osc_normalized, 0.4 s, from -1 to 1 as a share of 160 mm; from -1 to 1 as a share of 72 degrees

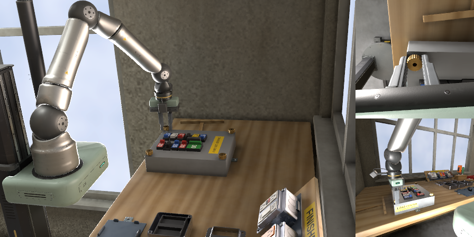R 300 398 78, 0 0 -100, 99 10 0, 23. Camera 779 -1079 703, -26 90 -36, 97 25 -7

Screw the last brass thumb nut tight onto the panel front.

[-0.003, -0.001, 0.000, 0.000, 0.000, -0.296, 0.31]
